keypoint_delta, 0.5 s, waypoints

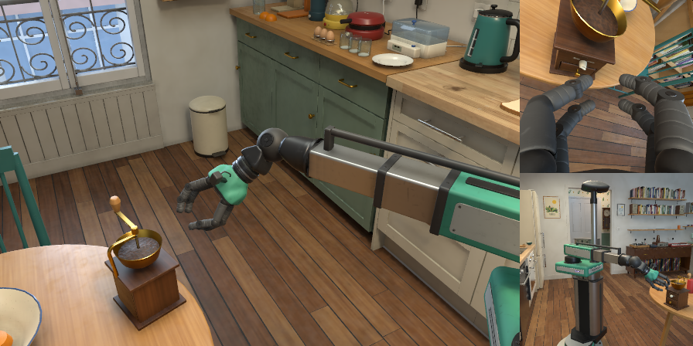R -166 596 803, -76 63 -16, -57 -52 64, 31, tips 18 -24 146, 18 23 146, -18 23 146, -18 -23 146. Camera 1500, -1 52 86, 100 2 0

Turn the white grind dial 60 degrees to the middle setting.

R501594500500500497496494503t500500500i500500500m500500500r500500500
